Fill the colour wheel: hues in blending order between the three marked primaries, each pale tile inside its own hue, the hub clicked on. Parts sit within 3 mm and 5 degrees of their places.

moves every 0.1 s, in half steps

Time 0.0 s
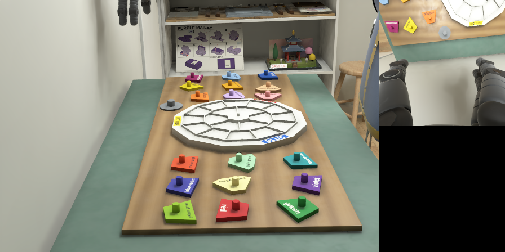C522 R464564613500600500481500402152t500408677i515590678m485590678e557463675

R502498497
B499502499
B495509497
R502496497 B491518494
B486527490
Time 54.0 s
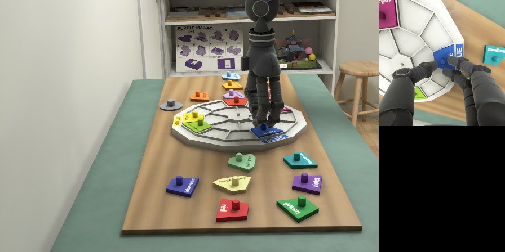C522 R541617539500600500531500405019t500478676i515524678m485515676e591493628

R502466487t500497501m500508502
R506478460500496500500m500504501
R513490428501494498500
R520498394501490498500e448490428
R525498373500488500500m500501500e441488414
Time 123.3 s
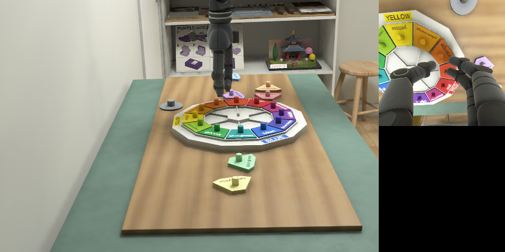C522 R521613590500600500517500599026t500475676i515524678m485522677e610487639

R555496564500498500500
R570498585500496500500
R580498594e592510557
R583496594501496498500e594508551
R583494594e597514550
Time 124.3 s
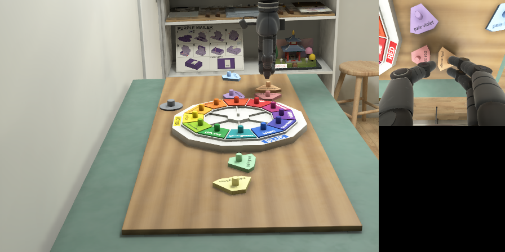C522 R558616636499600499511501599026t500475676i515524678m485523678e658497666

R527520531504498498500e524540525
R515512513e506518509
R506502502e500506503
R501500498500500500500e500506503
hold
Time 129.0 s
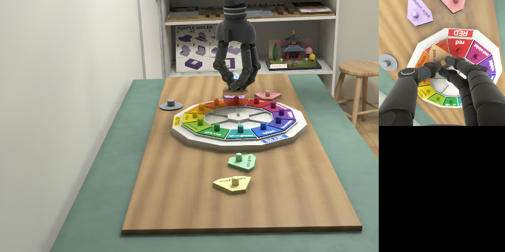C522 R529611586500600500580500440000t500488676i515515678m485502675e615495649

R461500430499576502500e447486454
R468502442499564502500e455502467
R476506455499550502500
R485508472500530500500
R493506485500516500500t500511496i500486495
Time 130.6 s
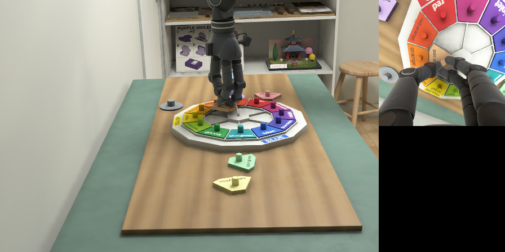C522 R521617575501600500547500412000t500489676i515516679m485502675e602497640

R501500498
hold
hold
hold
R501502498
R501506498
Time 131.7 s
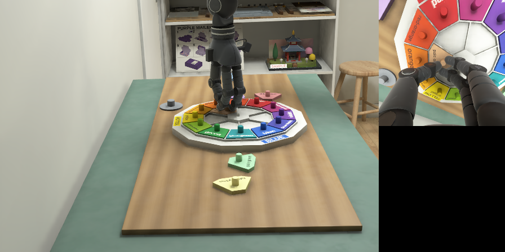C522 R521621575500600500547500412000t500488676i515515678m485502675e601500640

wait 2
R501500498t500505498i500493498m500499500
R501498498t500501500i500501500m500501500
Rt500499500i500502500m500502500
R501496498t500497500i500503500m500503500
R501494498t500496500i500504500m500504500
R501490496t500491500i500507500m500512501
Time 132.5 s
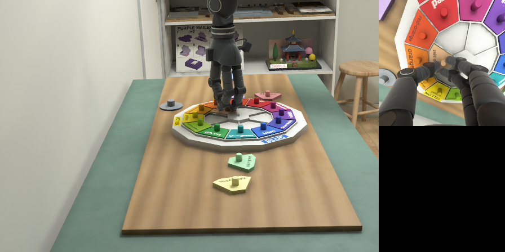C522 R521620575501600500547500412003t500486677i515518679m485504675e601499641

R501482496t500490500i500509500m500516502
R502474497i500504500m500515503e508486499
R502466501m500510502e511482498
R501464508500498500500e515484503
R505476533500492500500m500503501e526494516
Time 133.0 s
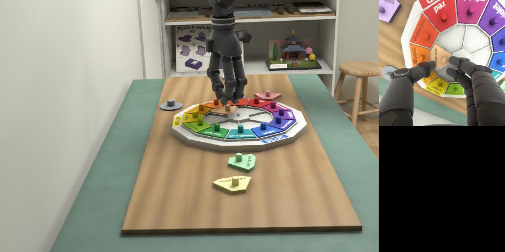C522 R522614576500600500547500412025t500475677i515525678m485522678e603495640

R510490564500484500500e538502530
R513498598500476500500m500501500e553508543
R515498619502472501500e564508548
R517502628502472501500e565510547
R516504622502472501500e558512542
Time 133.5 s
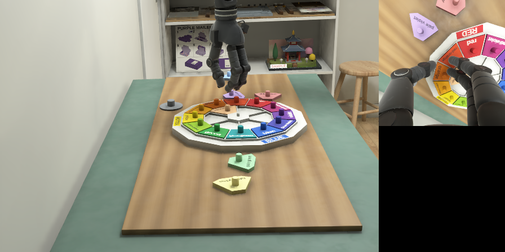C522 R525613602500600499565500424026t500475677i515524678m485523678e618496651

R515514602502476501500e543518533
R511524577503482500500e527520524
R506522546503488500500
R504512522
R502504504502498501500
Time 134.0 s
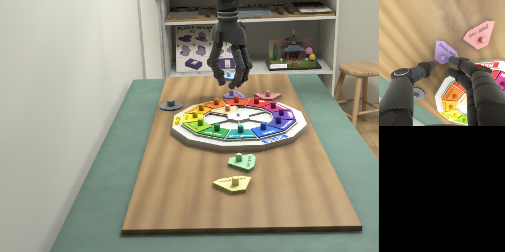C522 R527618621500600500575500434026t500475677i515524678m485523678e626499657

R501502498
hold
hold
hold
R501504498t500504500i500495500m500496500
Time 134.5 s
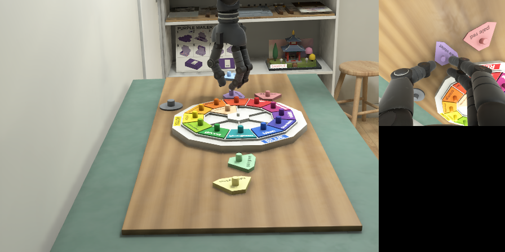C522 R527619621499600500576500435026t500475677i515524678m485523678e626500657

R501512498501500498500t500505500i500494500
R501522498t500505500m500496500
R500524497t500505500i500494499m500495500
R500520497t500505500i500494499
R502512497t500505500i500494500m500495500
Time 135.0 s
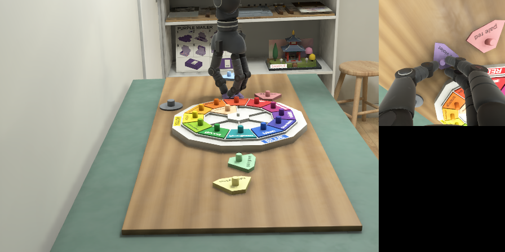C522 R527625621500600500576500435011t500483677i515516678m485517678e624503657

R502504497500500500500t500505500i500495500m500495500
R502502497t500505500i500501500m500495500
Rt500500499m500495500
Rm500495500
Rt500498500m500495500
Rt500503500i500499500m500500499
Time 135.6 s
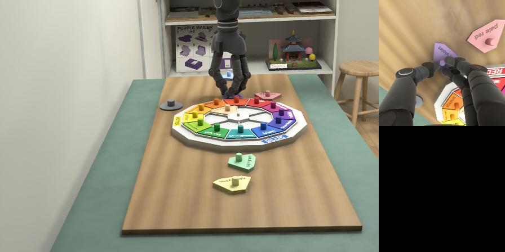C522 R527625621500600500576500435006t500484676i515515678m485509678e623503657

Rt500509497i500495498m500498498
Rt500513495i500491496m500494496
R502500497t500513495i500489496m500492497
R502498497m500494498
R502496497
R502494497i500488496
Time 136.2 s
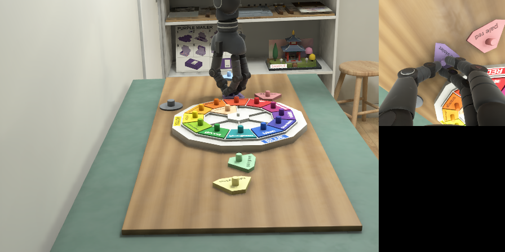C522 R527625621500600500576500435000t500488676i515516678m485503674e623503657

R502484497
R502470497e505486496
R502448494e509474491
R504430484500502500500e510468490
R510436455500508500500t500508497i500488496m500499500e504474488
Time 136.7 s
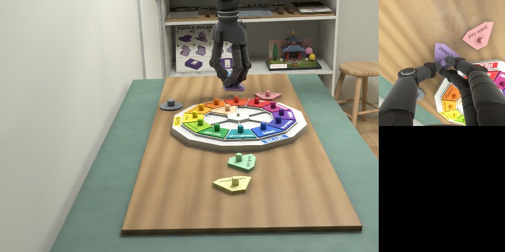C522 R527616620500600500575500434000t500489675i515516678m485503675e626498656

R517458426500512500500t500504498i500491497m500502501e493482485
R522480400501516498500t500505498i500490497m500501501e480490483
R526492381500520497500t500507497e470492481
R528498372498522499500t500509496i500489496m500498499e464496479
R530498369498522499500t500510496i500488496m500497499e460496476
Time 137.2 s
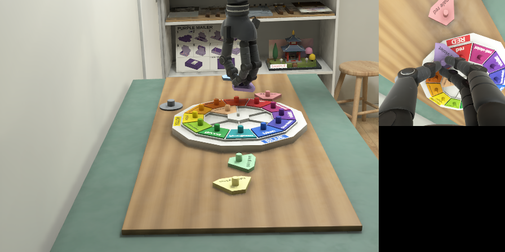C522 R533610594500600501564500423000t500488676i515516678m485504675e620493650

R531498375498522499500t500511495i500487495m500497498e457496471
R529500381498520499500m500497499e455498470
R524504399498518499500i500486495e457502474
R517508421498514499500e466506483
R511508454497508500500e480508490
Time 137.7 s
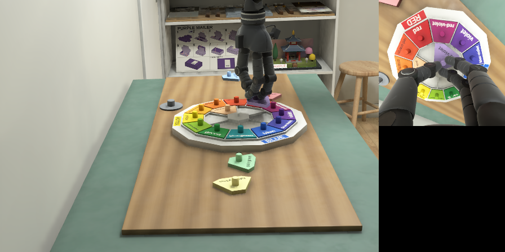C522 R540611566500600501550501413000t500488676i515516678m485502675e609491642

R506506475t500508497i500488496m500499500e491510499
R503502490t500509496i500487495
Rm500499499
R501500498m500498499
hold
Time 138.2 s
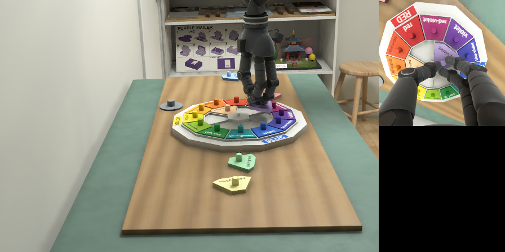C522 R540613563500600500549500413000t500488676i515515678m485502675e608492641

R501498498
hold
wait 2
R501504498500498500500
R500512500500496500500
R500516500500496500500
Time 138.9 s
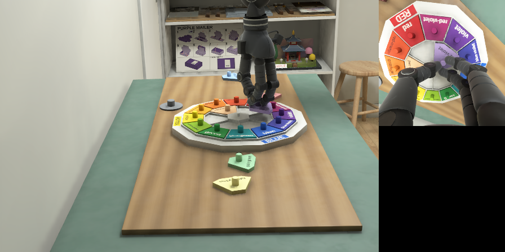C522 R540614563500600500550499413000t500488676i515515678m485502675e607493642

R500514497
R501510496
R502504497
hold
R501498498
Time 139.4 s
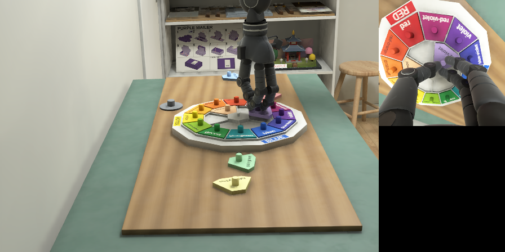C522 R540617563500600499551499414000t500488676i515515678m485502675e606495642

hold
hold
R502502497
R502506497503498500500
R501510498
R500512497500500500500
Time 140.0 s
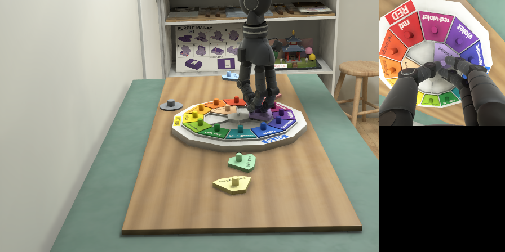C522 R540619563501600501551500414000t500488676i515515678m485502675e605495641

R501512498
R501508498
hold
Rt500510496i500486495
Rm500498499
hold
Rt500508497i500489496
Rt500503499i500496499m500499500
R501498498t500499500i500501500m500501500
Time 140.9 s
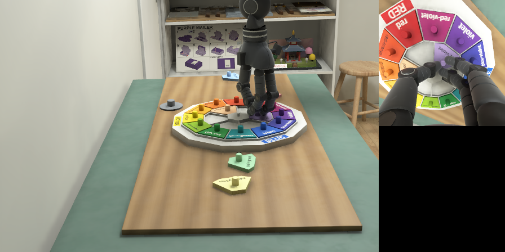C522 R540621563501600500551500414000t500488676i515515678m485502675e604497642

R501496498t500498500i500502500m500503500
Rt500497500i500503500m500504500
R502494497t500496500i500504500m500505501
R502490497t500489500i500511500m500516502
R501484496i500508500m500516502
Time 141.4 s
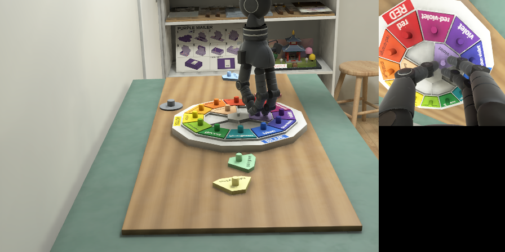C522 R540619563501600500551500414016t500480676i515523678m485512676e605496642

R500476497t500493500i500503500m500514502
R501468498m500508501e513482499
R502464504500498500500m500504501e519480501
R508474523500492500500e528490513
R513490547500486500500
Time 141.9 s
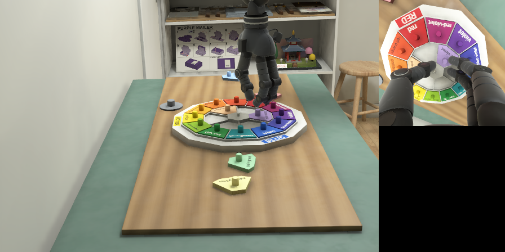C522 R541613567500600500555500416026t500475676i515524678m485523678e609492643

R523496578500478500500
R530498603503472500500e576512555
R533496615503468500500e588510556
R532496619503466500500e590512553
R532500617503468500500e587520550
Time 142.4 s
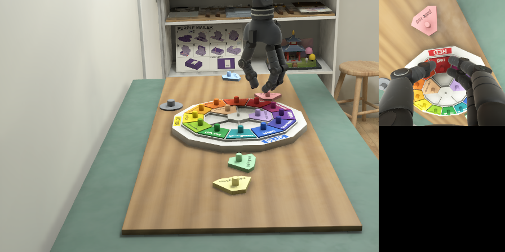C522 R548613593500600500573500432026t500475676i515524678m485523678e630495656

R527506606503470500500e574524544
R523516588501476498500e558528536
R518524564503482500500e539524525
R512520538503488500500e521518515
R507510517e509512509
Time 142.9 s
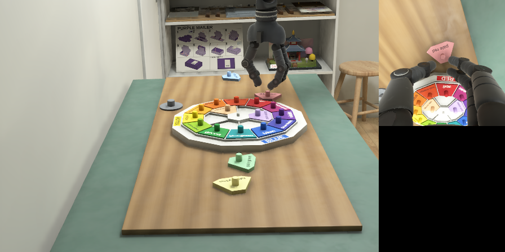C522 R554618614500600500586500449026t500475676i515524678m485523678e644501664

R502504504e504506505
R501502498502500501500
R501500498
R501498498
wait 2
R502506497t500505500i500495500m500495500
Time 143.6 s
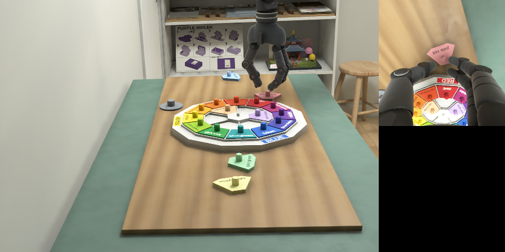C522 R554619615500600501586500449026t500475676i515524678m485523678e644501665

R502514497
R501522498498500499500i500495500
R501526498t500505500i500494500m500495500
R501520498t500504500i500495500m500495500
R501512498t500504500i500494500
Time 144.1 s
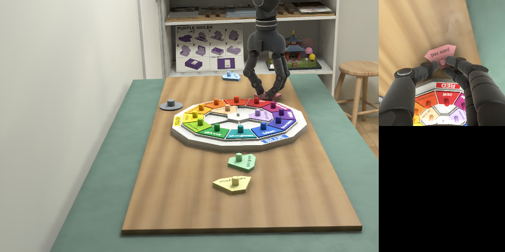C522 R554624615501600500586499449014t500481676i515518678m485517678e643504666

R500504497t500505500i500494500m500495500
Ri500494500m500495500
Rt500499500i500499500m500495500
R501502498t500499500i500500499m500495500
Rt500503499i500496499m500499500
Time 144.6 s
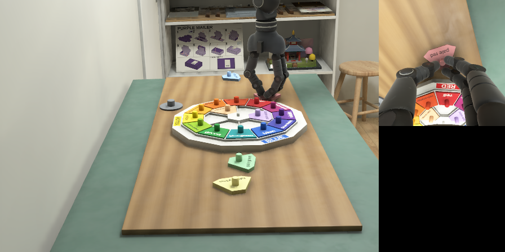C522 R554625615501600500586499449005t500484677i515514678m485510678e643505666

Rt500509497i500492498m500496498
Rt500513495i500488496m500493496
Rt500514494i500487495m500492496
Ri500487495m500495497
R502500497m500498499
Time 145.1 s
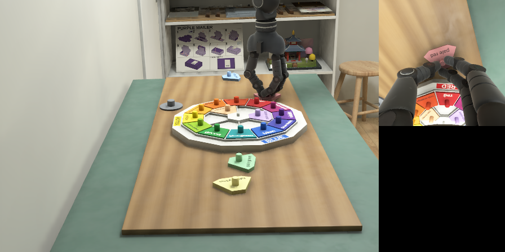C522 R554625615501600500586499449000t500487676i515514678m485502674e643505666

R502498497
R502494497
R502486497
R501472496
R497448493e512476494
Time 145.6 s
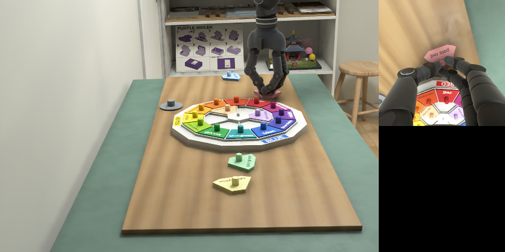C522 R554622615501600500586499449000t500487676i515514679m485502674e644504666

R493430485500504500500e508468489
R484436461500512500500e484466478
R469458433500520500500e454474472
R455480406500528500500e423478459
R446494390500534500500e405488454
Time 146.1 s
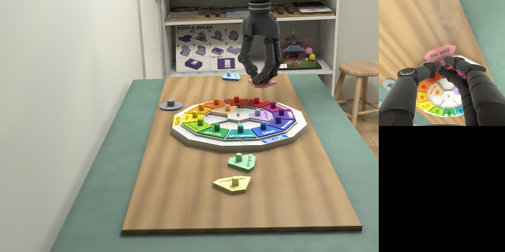C522 R546610599500600500576500435000t500487676i515514679m485502674e635495658

R447498385500536500500e401492449
R452500389500534500500e409494449
R459502406499530502500
R470508429499522502500
R482508457499514502500
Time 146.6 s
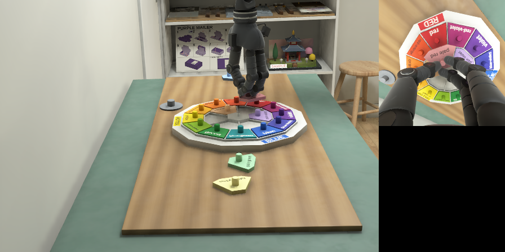C522 R535612576500600501556500417000t500487676i515514679m485502674e613493645

R491504479
R497500490
R501500496
hold
hold
R501498498
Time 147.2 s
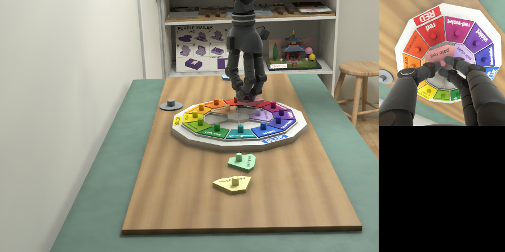C522 R534613574500600500555500417000t500487676i515514679m485502674e610494644

Rt500511496i500486495
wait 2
R502504497500498500500
R504512498500496500500i500485493
R504516498500496500500
R501514498
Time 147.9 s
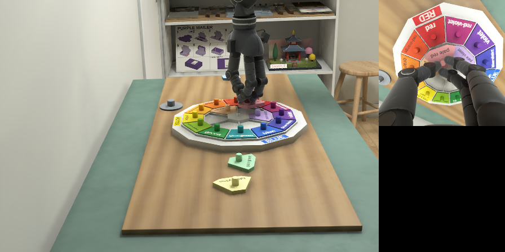C522 R535615574500600500557500418000t500488676i515514679m485502674e610495645

R501510498
R502506497
Re498500499
hold
R500496497
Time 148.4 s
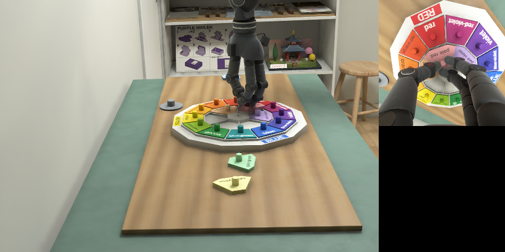C522 R535617574500600500557500418000t500488676i515514678m485502674e609496645

hold
hold
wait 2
R503498500
hold
hold
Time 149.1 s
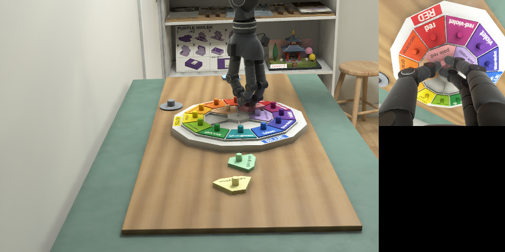C522 R535617574500600500557500418000t500488676i515514678m485502674e609496645

hold
R501500496500498500500
R501504496
R500510497
R501512498
R501510498
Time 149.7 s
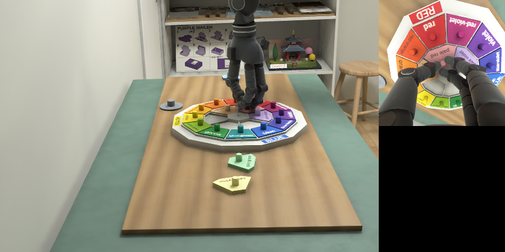C522 R535620574500600500558500418000t500488676i515514678m485502674e608497645

R501508498
hold
hold
Rt500505498i500493498
R501498498t500499500i500499500m500499500
Rt500498500i500501500m500502500
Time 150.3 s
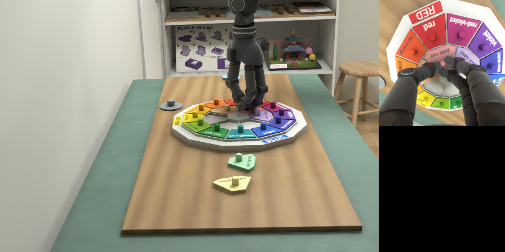C522 R535620574500600500558500418000t500486677i515515679m485502674e608498645

R501496496t500497500i500503500m500503500
R501494496t500497500i500504500m500505500
R501492498t500493500i500508500m500512502
R501484498t500491500i500509500m500516503
R501474498i500505500m500515503
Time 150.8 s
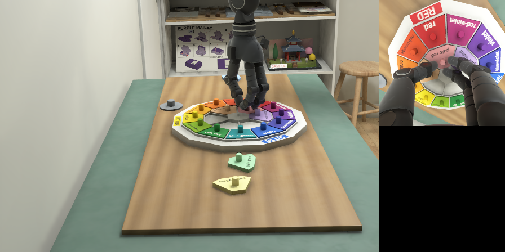C522 R535618574500600500558500418019t500478677i515523678m485515676e609497645

R501466498m500510502
R501464506m500506501e514482498
R499476529501498498500
R495488558
R495496593500498500500
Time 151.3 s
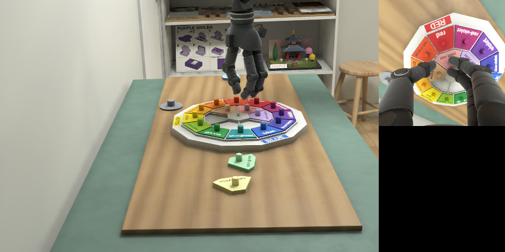C522 R534613581501600500558500419026t500475677i515524678m485523678e614494647

R496498615e556516543
R494496624502498501500e555512537
R492496627e548514532
R491496629503498500500e544518532
R493496630502496501500e540514526
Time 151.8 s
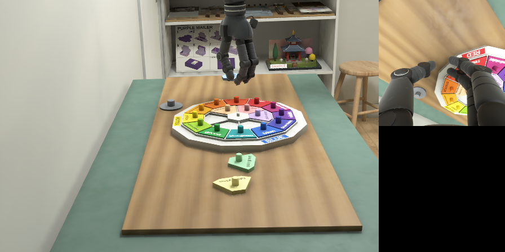C522 R532613618501600499560499420026t500475677i515524678m485523678e628498657

R493496630e534512522
R493496630503498500500e524514518
R493496630503498500500e517516514
R492498627e512514511
R493500623504498501500e504514508
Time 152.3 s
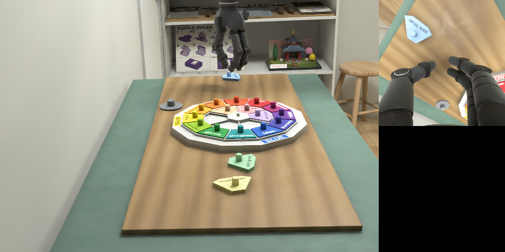C522 R530613653501600499562498421026t500475677i515524678m485523678e635501662

R494506619504498501500e498516506
R495516600e491520506
R495524575502498501500e488522506
R496520544
R498512520
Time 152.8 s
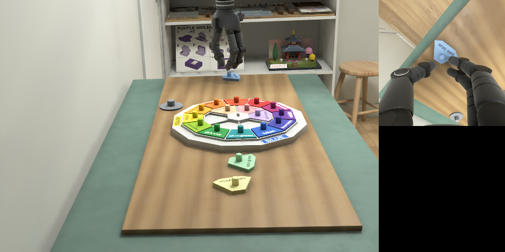C522 R528618674501600499563499422026t500475677i515524678m485523678e634505663

R501504506504500501500
R501500498
hold
hold
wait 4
R501494496
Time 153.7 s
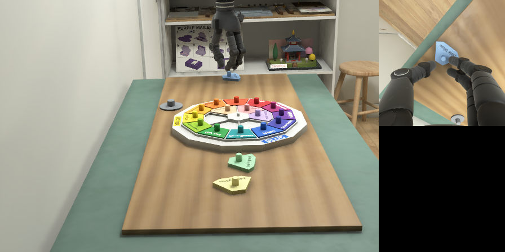C522 R528619674500600500563500422026t500475677i515524678m485523678e634505663

hold
hold
hold
R502506497t500505500i500494500m500496500
R504514498
R504522498499500502500t500505500i500494499m500496500
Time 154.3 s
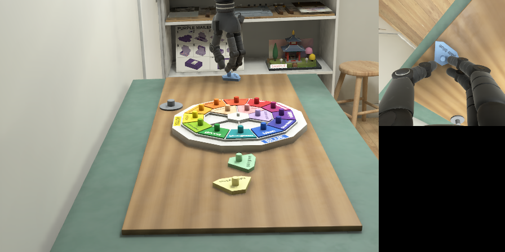C522 R528620674500600500563500422020t500478677i515520679m485521678e634506664

R501524498t500505500i500494499m500496500
R501520498t500505500i500494500m500496500
R501512496t500505500m500496500
R501504496t500505500i500495500m500496500
Rt500499500i500500499m500496500
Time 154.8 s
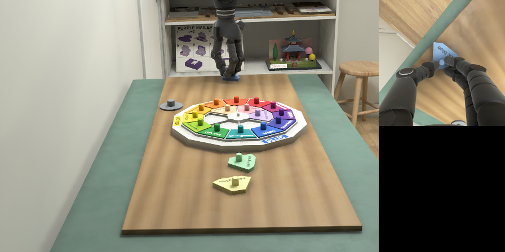C522 R528625674500600500563500423009t500484677i515514678m485516678e634509665

Rt500500499i500500499m500496500
Rm500496500
Rm500496500
Rt500499500i500501500m500495500
hold
